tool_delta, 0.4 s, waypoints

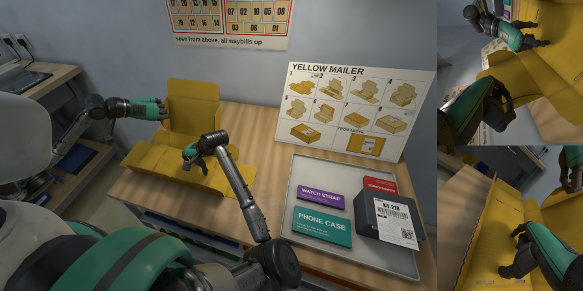R -139 596 445, 0 100 0, -78 0 63, 49, tips 14 3 124, 15 91 124, 6 43 74, -10 40 66, -22 39 59. L -250 450 595, 21 60 77, -96 -1 27, 0, tips 17 -39 106, 19 -53 108, 6 -45 63, -10 -42 56, -22 -42 51. Base. Camera 1392, -7 73 68, 100 9 0

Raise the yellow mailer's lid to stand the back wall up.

R498498511500501500485t499502500i499494500m500500500r500500500l500500500 L475492596500527500500t501490494i502510493m500500500r500499500l501500500 B500500500
